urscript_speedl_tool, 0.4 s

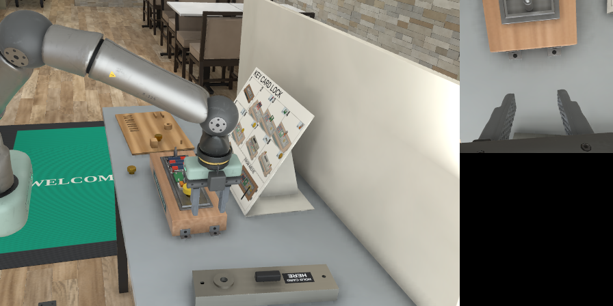R -10 546 881, -4 99 13, 96 0 28, 48. Base. Camera 656, 3 43 90, 100 -6 0

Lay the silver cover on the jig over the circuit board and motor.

speedl(in_tool([0.000, 0.000, 0.000, 0.00, 0.00, 0.00]), a=5)
rq_move(143)
set_base([0.000, -0.199, 0.004])
